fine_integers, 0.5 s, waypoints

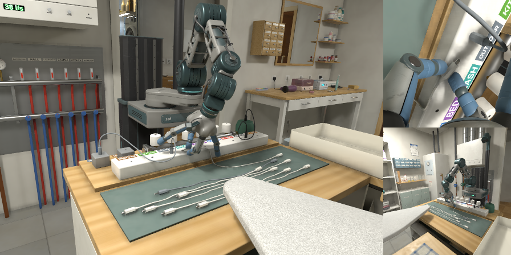R 441 -71 852, -41 -14 -90, -87 36 34, 9, tips 0 -13 156, 111 0 148, 0 15 157, -112 0 148. Base. Camera 1155 -541 1180, -80 53 -28, 54 84 4
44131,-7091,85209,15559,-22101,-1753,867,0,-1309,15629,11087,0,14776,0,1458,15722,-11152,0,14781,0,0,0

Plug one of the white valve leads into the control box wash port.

44037,-6807,84957,14783,-19855,442,0,0,-1208,15631,11155,0,14762,0,1047,15558,-11125,0,14799,-7,1,0
